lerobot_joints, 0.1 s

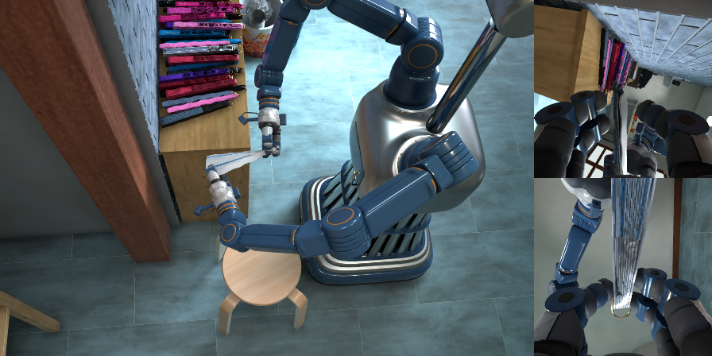R joints 13 57 5 107 73 58 29, 455 22 949, 6 98 -20, -21 -18 -96, 14, tips 0 -19 115, 15 18 118, -15 16 116. L joints 32 71 28 70 35 52 69, 613 87 926, 23 -93 -29, 30 -22 93, 29, tips 0 26 116, 15 -26 117, -15 -26 117. Torso joints 209. Camera 578 726 2392, -7 -39 -92, -100 8 4
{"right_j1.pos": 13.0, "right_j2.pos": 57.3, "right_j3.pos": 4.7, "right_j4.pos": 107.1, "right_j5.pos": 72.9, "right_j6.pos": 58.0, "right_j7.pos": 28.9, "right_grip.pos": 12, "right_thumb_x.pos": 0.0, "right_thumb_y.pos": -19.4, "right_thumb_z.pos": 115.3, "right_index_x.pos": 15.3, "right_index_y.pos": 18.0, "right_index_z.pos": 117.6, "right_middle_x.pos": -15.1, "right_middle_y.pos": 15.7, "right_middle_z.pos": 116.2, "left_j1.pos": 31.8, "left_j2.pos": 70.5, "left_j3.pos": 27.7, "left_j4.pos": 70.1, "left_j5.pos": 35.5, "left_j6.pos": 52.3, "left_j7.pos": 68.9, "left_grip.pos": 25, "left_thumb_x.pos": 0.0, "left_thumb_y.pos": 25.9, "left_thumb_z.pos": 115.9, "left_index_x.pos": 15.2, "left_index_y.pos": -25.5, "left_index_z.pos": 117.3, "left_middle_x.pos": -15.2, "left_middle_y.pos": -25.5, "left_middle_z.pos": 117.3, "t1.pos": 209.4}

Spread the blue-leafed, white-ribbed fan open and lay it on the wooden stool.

{"right_j1.pos": 13.0, "right_j2.pos": 57.3, "right_j3.pos": 4.7, "right_j4.pos": 107.1, "right_j5.pos": 72.9, "right_j6.pos": 58.0, "right_j7.pos": 28.8, "right_grip.pos": 0, "right_thumb_x.pos": 0.0, "right_thumb_y.pos": -2.9, "right_thumb_z.pos": 105.0, "right_index_x.pos": 14.3, "right_index_y.pos": 0.2, "right_index_z.pos": 106.7, "right_middle_x.pos": -15.3, "right_middle_y.pos": 2.5, "right_middle_z.pos": 108.3, "left_j1.pos": 31.8, "left_j2.pos": 70.5, "left_j3.pos": 27.8, "left_j4.pos": 70.1, "left_j5.pos": 35.5, "left_j6.pos": 52.3, "left_j7.pos": 68.9, "left_grip.pos": 17, "left_thumb_x.pos": 0.0, "left_thumb_y.pos": 20.9, "left_thumb_z.pos": 115.9, "left_index_x.pos": 15.2, "left_index_y.pos": -20.5, "left_index_z.pos": 117.3, "left_middle_x.pos": -15.2, "left_middle_y.pos": -20.5, "left_middle_z.pos": 117.3, "t1.pos": 209.4}
